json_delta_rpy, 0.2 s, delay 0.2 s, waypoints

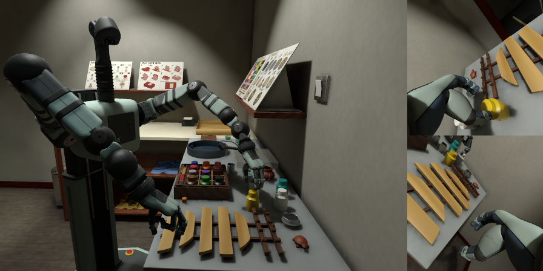R 538 -289 908, 0 -1 -100, 91 41 -1, 45, tips 13 10 104, 20 68 105, 6 69 106, -8 34 55. L 657 70 908, 1 -1 -100, -81 59 -2, 47, tips 13 -9 105, 20 -69 106, 6 -69 105, -8 -34 55. Base. Camera 841 -712 1282, -42 87 -25, 90 44 1

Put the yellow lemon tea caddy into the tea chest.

{"right": {"position": {"x": 0.4, "y": 0.3, "z": -0.2}, "rotation": {"roll": -0.1, "pitch": 0.0, "yaw": 0.0}, "grip": 0.57, "thumb": {"thumb_x": 0.1, "thumb_y": 0.1, "thumb_z": 0.0}, "index": {"index_x": 0.0, "index_y": -0.3, "index_z": 0.0}, "middle": {"middle_x": 0.0, "middle_y": 0.6, "middle_z": -0.1}, "ring": {"ring_x": 0.0, "ring_y": 0.4, "ring_z": 0.3}}, "left": {"position": {"x": 2.3, "y": 10.0, "z": -7.6}, "rotation": {"roll": 0.3, "pitch": 0.4, "yaw": 0.1}, "thumb": {"thumb_x": 0.0, "thumb_y": 0.3, "thumb_z": 0.0}, "index": {"index_x": 0.0, "index_y": 0.6, "index_z": 0.0}, "middle": {"middle_x": 0.0, "middle_y": -0.1, "middle_z": 0.0}, "ring": {"ring_x": 0.0, "ring_y": 0.1, "ring_z": -0.4}}, "base": {"forward": 0.1, "left": -0.2, "turn_left": 0.0}}
